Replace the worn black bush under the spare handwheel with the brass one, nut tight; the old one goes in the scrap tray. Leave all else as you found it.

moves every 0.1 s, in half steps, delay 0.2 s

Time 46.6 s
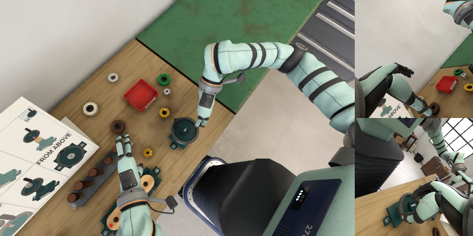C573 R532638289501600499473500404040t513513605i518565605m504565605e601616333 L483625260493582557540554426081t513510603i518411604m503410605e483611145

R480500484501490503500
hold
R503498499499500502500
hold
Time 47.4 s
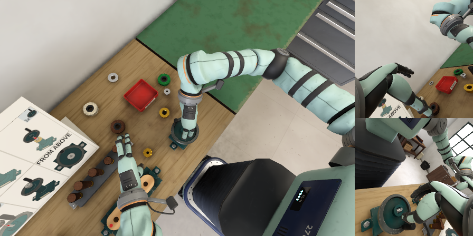C573 R522638282500600500489500401040t513513605i518565605m504565605e588615327 L484625259493582557540554426081t513510603i518411604m503410605e483611145

R504526501
R504524501499502502500
R503522499
R503514499
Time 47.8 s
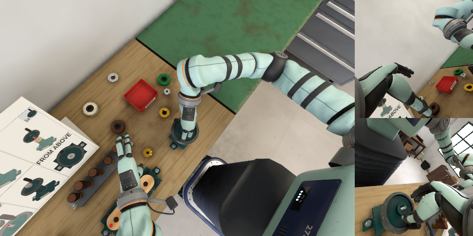C573 R522644282500600500489500401040t513513605i518565605m504565605e589618326 L483625259493582557540554426081t513510603i518411604m503410605e483611145

hold
hold
R504498517
R508498529501498498500
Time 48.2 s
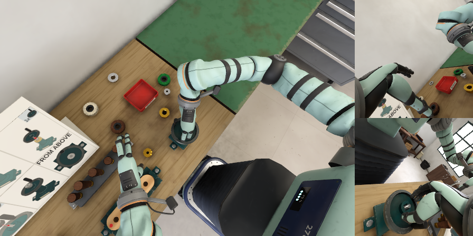C573 R522647282499600500488499401040t513513605i518565605m504565605e590621325 L483625259493582557540554426081t513510603i518411604m503410605e483611145

R518498522e511504506
R527498508
R528496504
R524496509
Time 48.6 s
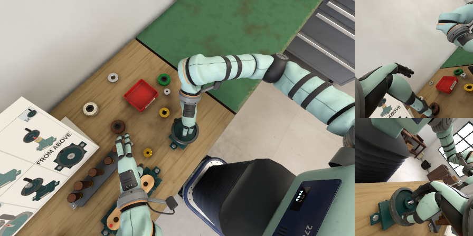C573 R524647286500600500489500401040t513513605i518565605m504565605e592621327 L483625259493582557540554426081t513510603i518411604m503410605e483611145

R515498512
R506498517
R497498520
R489496519
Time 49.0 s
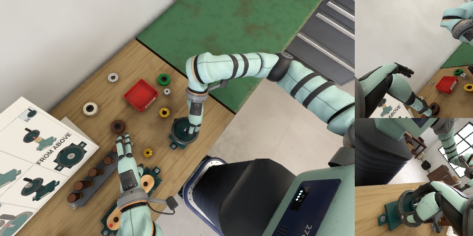C573 R529647288500600500489500401040t513513605i518565605m504566605e596621329 L484625259493582557540554426081t513510603i518411604m503410605e483611145

R479496516
R475498510
R473498503
R472496496
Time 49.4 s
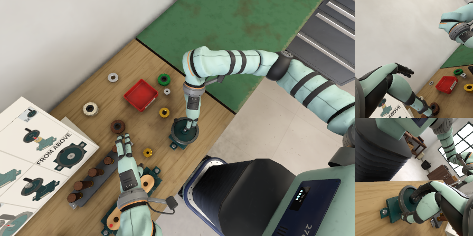C573 R526647292500600500489500401040t513513605i518565605m504566605e595620328 L484625259493582557540554426081t513510603i518411604m503410605e483611145

R476496491
R482496485
R490498481
R498498482
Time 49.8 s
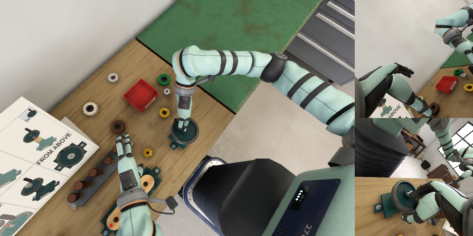C573 R519647292501600500489500401040t513513605i518565605m504566605e589619326 L483625259493582557540554426081t513510603i518411604m503410605e483611145

R508496484
R517496483
R525498473
R526498465
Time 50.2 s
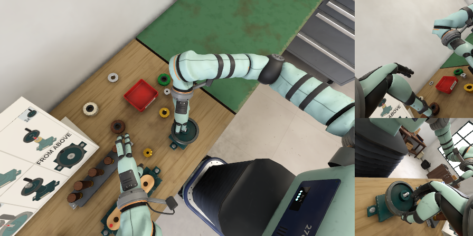C573 R518647288500600500489500401040t513513605i518565605m504566605e587619325 L483625259493582557540554426081t513510603i518411604m503410605e483611145

R517496477
R507496492
hold
R503498499
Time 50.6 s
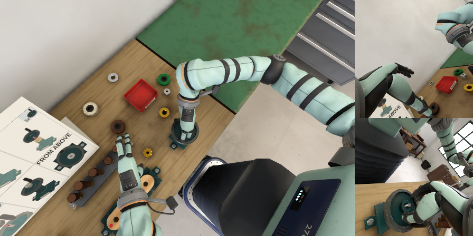C573 R522647282500600500489500401040t513513605i518565605m504566605e590621325 L484625259493582557540554426081t513510603i518411604m503410605e483611145

R503498499t500504500i500498500m500497500
R503500499t500507500i500495500m500495500
R501500498500506500500m500495500
R501498498500534500500t500506500i500495500m500495500
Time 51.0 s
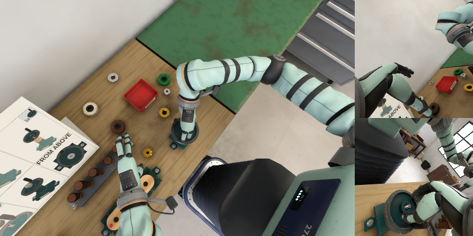C573 R522647282500600500489500401037t513515605i518564605m504564605e590621325 L483625259493582557540554426081t513510603i518411604m503410605e483611145

R502498501500562500500t500505500i500495500m500495500e541522511
R504498501499576502500t500505500m500495500
R504496501499572502500t500505500i500495500m500495500
R504496500499544502500t500505500i500495500m500495500
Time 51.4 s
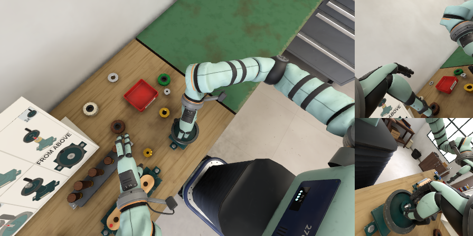C573 R522648282501600500458500409024t513522605i518558605m504558605e594623327 L483625259493582557540554426081t513510603i518411604m503410605e483611145

R503498499t499506500i500495500m500495500
R500498500500502500500t499506500i500495500m500495500
R500496500500494500500t500506500i500495500m500495500
R503496499500464500500t500506500i500495500m500495500
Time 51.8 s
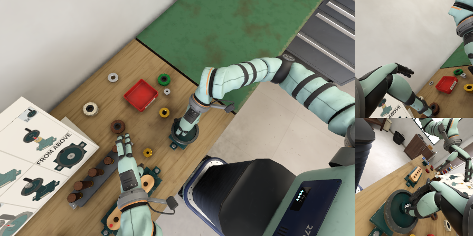C573 R522648282500600500435500424012t513528605i518552605m504552605e600625329 L484625259493582557540554426081t513510603i518411604m503410605e483611145

R504498500500434500500i500495500m500495500e463494486
R503498499500420500500t500501499i500495500m500495500
R501498498500418500500t500504499i500497500m500499500
R501498498500418500500t501510497i499497498m500499499
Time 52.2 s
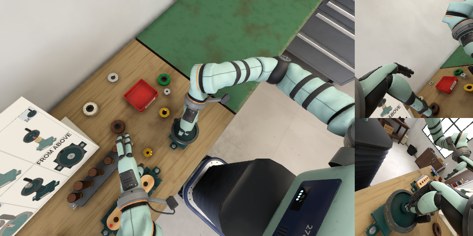C573 R523648282500600500463500407002t512532605i518547606m504546606e596624327 L484625259493582557540554426081t513510603i518411604m503410605e483611145

R501494498502422501500t501515495i499494497m500499498
R501488498502450501500t501518493i499492496m500497498
R501478496500484500500t500516494
R505466498500510500500t500510496i500496498
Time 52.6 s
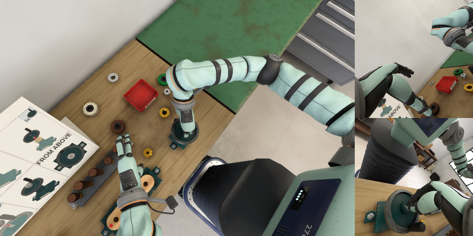C573 R522647282500600500520500402000t514534605i517545605m504544604e584618323 L484625260493582557540554426081t513510603i518411604m503410605e483611145

R511456504500524500500t501508497i500495498
R536466524500532500500t502509496i500493497
R564480545500536500500t502510496e582510543
R583492557500536500500
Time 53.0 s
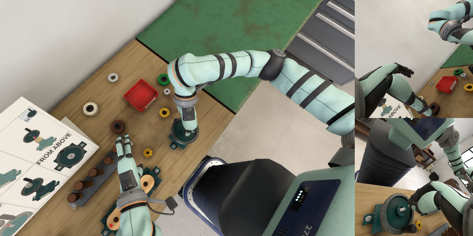C573 R524640283500600500511500401000t512539603i518545605m503543604e584614325 L483625259493582557540554426081t513510603i518411604m503410605e483611145

R591502560498536499500
R586516556499538497500
R574534549501538498500t501502499i499498499m500501500
R550564532501536498500t501500500i499499500m500501501
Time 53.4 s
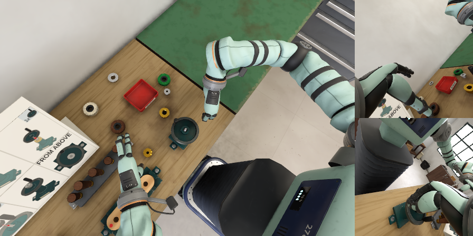C573 R541640295499600500483500401000t513540603i519545605m503543604e607616335 L484625259493582557540554426081t513510603i518411604m503410605e483611145

R526588516499534497500t500499500i499499500
R511600506498532499500e545568470
R504598500500530500500e534570466
R503580499502522501500t500502499e522554470
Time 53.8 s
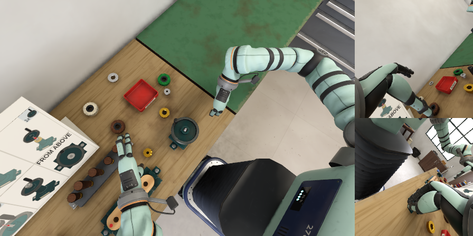C573 R550656301500600499457500410000t513538604i518546605m503544605e627623335 L484625259493582557540554426081t513510603i518411604m503410605e483611145

R503558499502512501500i500498499
R501538498t501502500
R501524496
R501512498
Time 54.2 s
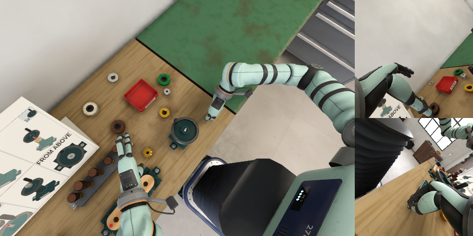C573 R551672301500600499445500417000t512538603i518546605m503544605e633635328 L484625259493582557540554426081t513510603i518411604m503410605e483611145

hold
Rt501503499
hold
R503494499t500502499
R503478499t500495500i500503500m500505500
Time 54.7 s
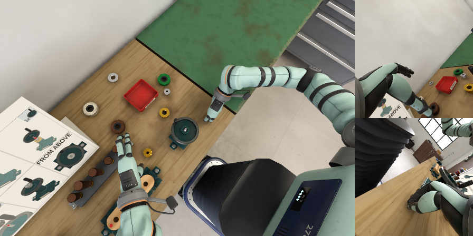C573 R550675301500600500445500417000t513538604i518546605m503544605e633637327 L484625259493582557540554426081t513510603i518411604m503410605e483611145

R500458500t500484502i500512501m500512501
R501434498t500476501i501518500m500516500
R501414498i500516500m500517500
R503400499
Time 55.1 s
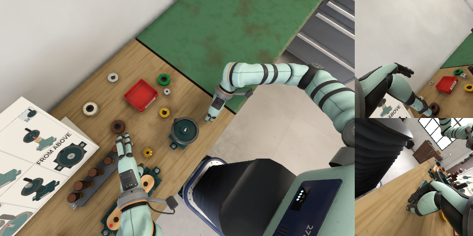C573 R550669301500600500445500416010t513530605i518553606m503552605e633634329 L484625260493582557540554426081t513510603i518411604m503410605e483611145

R501396498i499504500m500506500e482444525
R496398494500498500500e473448522
R485406488500492500500
R461444473498480499500t500499500
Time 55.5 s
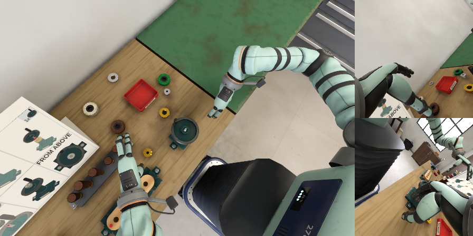C573 R550647301500600500445500416039t512514605i518565605m503566605e630623335 L484625259493582557540554426081t513510603i518411604m503410605e483611145

R439480458498470499500
R427496449500466500500
R428500447502464501500
R433500449500466500500
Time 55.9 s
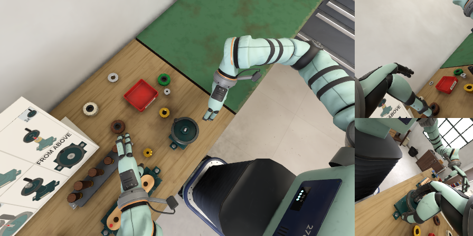C573 R540638294500600500460500408040t512513605i518565605m503566605e616616336 L484625260493582557540554426081t513510603i518411604m503410605e483611145

R438500453499470502500
R453500465501476503500
R470498476501484503500
R487498489
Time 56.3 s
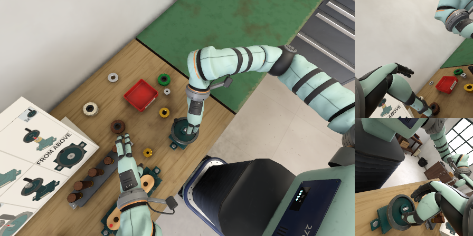C573 R525638284501600500484500401040t512513605i518565605m503566605e594615330 L483625259493582557540554426081t513510603i518411604m503410605e483611145

hold
hold
hold
R504510501
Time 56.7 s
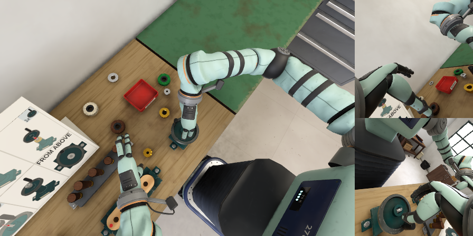C573 R522638282500600501488501401040t512513605i518565605m503566605e588614327 L483625259493582557540554426081t513510603i518411604m503410605e483611145

R504522501
R503526499
R503524499499498502500e502526490
R504524501
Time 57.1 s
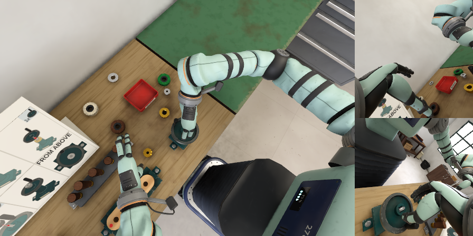C573 R522642282500600500488500401040t512513605i518565605m503566605e589616327 L483625259493582557540554426081t513510603i518411604m503410605e483611145

R504522501500500500500
R503512499
R503502499
hold
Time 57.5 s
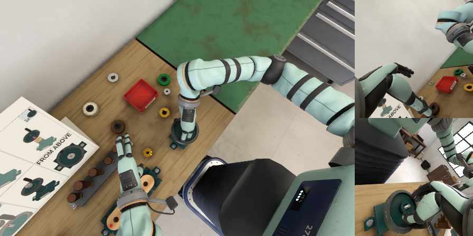C573 R523647282500600500489500401040t512513605i518565605m503566605e590621325 L483625259493582557540554426081t513510603i518411604m503410605e483611145

hold
R504496517
R508496529
R518498522
R527498508500500500500
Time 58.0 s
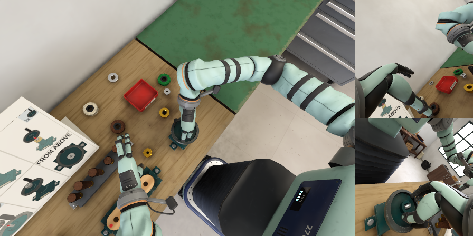C573 R523647284500600500489500401040t512513605i518565605m503566605e590621326 L483625259493582557540554426081t513510603i518411604m503410605e483611145

R528496504
R524496509
R515498512
R506498517
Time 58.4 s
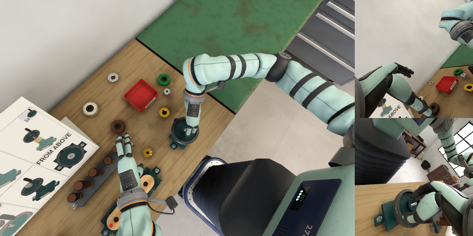C573 R527647287500600500489500401040t512513605i518565605m503566605e595621328 L484625259493582557540554426081t513510603i518411604m503410605e483611145

R497496520
R489496519
R479498516
R475498510
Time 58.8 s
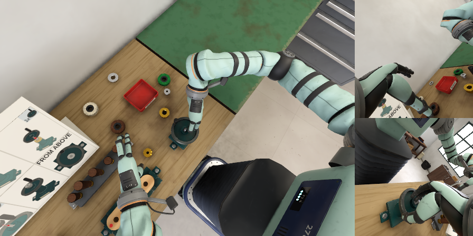C573 R528647290500600500489500401040t512513605i518565605m503566605e597620329 L484625259493582557540554426081t513510603i518411604m503410605e483611145

R473496503
R474496497
R476498491
R480496484
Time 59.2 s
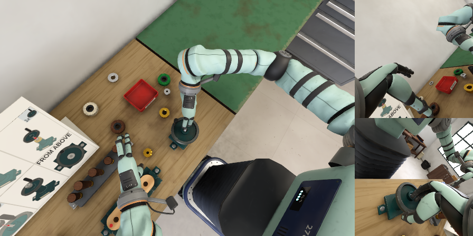C573 R523647293500600500489500401040t512513605i518565605m503566605e592619327 L483625259493582557540554426081t513510603i518411604m503410605e483611145

R490496481
R499498480
R508498484
R518496485
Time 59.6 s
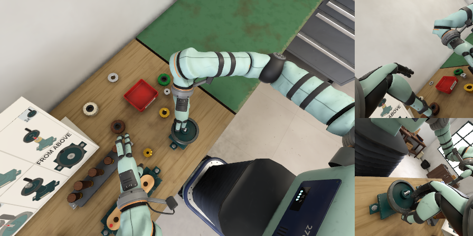C573 R518647290500600500489500401040t512513605i518565605m503566605e587618325 L483625259493582557540554426081t513510603i518411604m503410605e483611145

R524496475
R524498464
R516498474
R508496490
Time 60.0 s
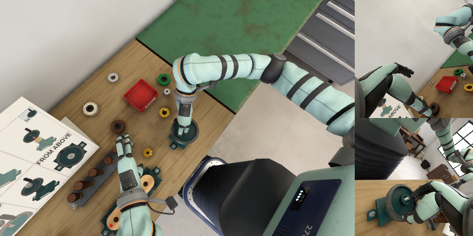C573 R521647285500600500489500401040t512513605i518565605m503566605e589620325 L483625259493582557540554426081t513510603i518411604m503410605e483611145

hold
hold
hold
hold
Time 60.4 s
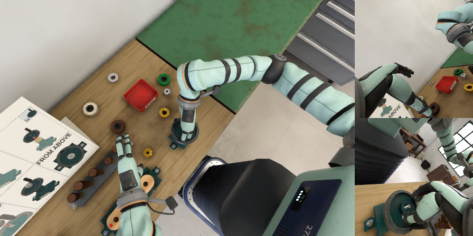C573 R523647282500600500489500401040t512513605i518565605m503566605e590620326 L483625259493582557540554426081t513510603i518411604m503410605e483611145

R503500499t500506500i500495500m500495500
R501500498500506500500
R500500500500532500500i500495500m500495500e518518503
R502498501500562500500t500505500i500495500m500495500
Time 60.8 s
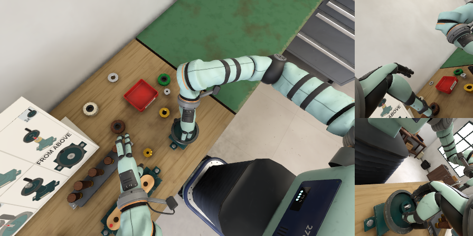C573 R522647282500600500488500401036t512515605i518563605m503564605e590620326 L484625259493582557540554426081t513510603i518411604m503410605e483611145

R504496500500576500500t500505500i500495500m500495500
R504496500499572502500t500505500i500495500m500495500
R503498499499544502500t500505500i500495500m500495500
Rt500505500i500495500m500495500
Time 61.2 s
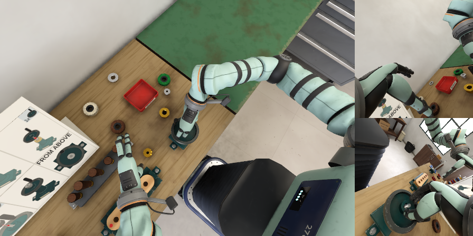C573 R522648282501600500446501416023t512521605i518557605m503557605e596623328 L484625259493582557540554426081t513510603i518411604m503410605e483611145

Rt500505500i500495500m500495500
R502496501500494500500t500506500i500495500m500495500
R504496501500466500500t500506500i500495500m500495500
R503498499500434500500t500506500i500494500m500495500e463496484
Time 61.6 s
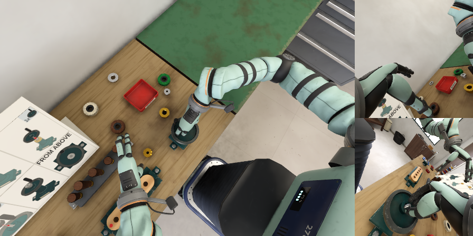C573 R522648282500600500436500423012t513527605i518551605m503552605e600624329 L483625259493582557540554426081t513510603i518411604m503410605e483611145

R501498498500420500500t500506500i500494500m500495500
R501496498500418500500t500503500i500499500m500494500
R503496499500418500500t500505498i500497498m500499499
R503496499500422500500t500510496i499494497m500499498
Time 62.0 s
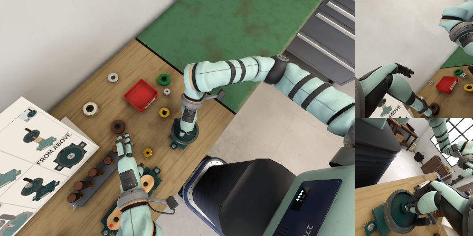C573 R522648282500600500479500402002t513532606i518546606m503546606e593622326 L484625259493582557540554426081t513510603i518411604m503410605e483611145

R501488498500452500500t501515494i499491497m500498498
R501478498t501515494i499492497
R504466500502510501500t500508497i500495499m500499500
R511456504502524501500t501507497i500494497
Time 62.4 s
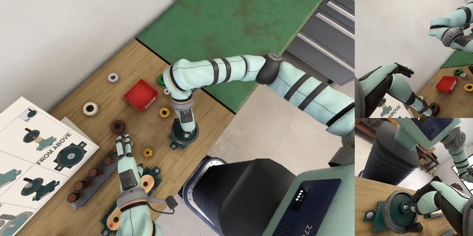C573 R522646282500600499523499403000t513538603i517543605m503543604e583616323 L483625259493582557540554426081t513510603i518411604m503410605e483611145

R536466524500532500500t502508497i500493497m501498499
R565482543498536499500t502510496i499492496e582510543
R583492557498538499500e605516546
R591500560500536500500m500498499
